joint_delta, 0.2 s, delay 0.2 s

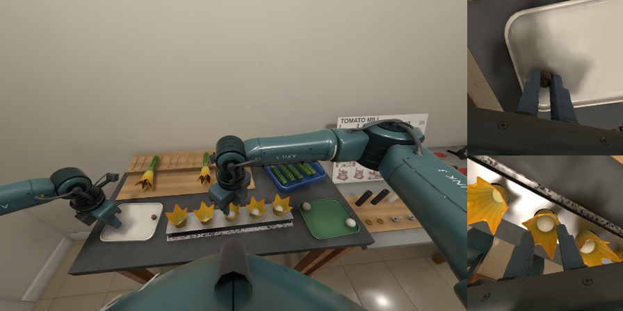R joints 85 16 -95 108 -97 85 46, 357 8 105, 0 1 -100, 73 -68 -1, 30. L joints 80 81 -107 114 -103 67 13, 346 392 20, -1 1 -100, -38 -92 0, 14. Torso joints 454. Base. Head 0 42. Camera 113 0 529, 74 0 -67, 0 -100 0

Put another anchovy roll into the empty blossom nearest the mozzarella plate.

R524517525521531522500500 L525508528536517552518499
